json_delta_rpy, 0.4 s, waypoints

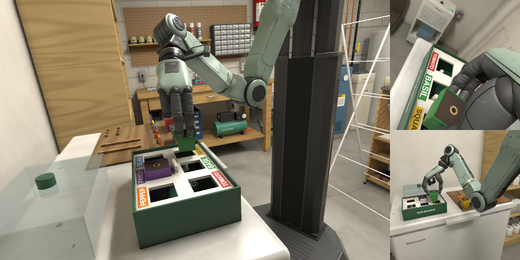R 587 -11 145, -1 -1 -100, 66 75 -1, 51, tips 20 19 148, 31 90 150, 8 89 150, -14 50 69. Base. Camera 915 393 297, -63 -71 -30, -73 68 -8

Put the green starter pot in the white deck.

{"arm": {"position": {"x": 31.8, "y": 53.6, "z": -7.7}, "rotation": {"roll": 0.4, "pitch": -0.2, "yaw": 12.8}, "grip": 0.32, "thumb": {"thumb_x": 0.5, "thumb_y": 6.9, "thumb_z": -0.5}, "index": {"index_x": -0.2, "index_y": -1.7, "index_z": -0.4}, "middle": {"middle_x": -0.1, "middle_y": -3.2, "middle_z": -1.1}, "ring": {"ring_x": 0.0, "ring_y": 0.0, "ring_z": -0.1}}}
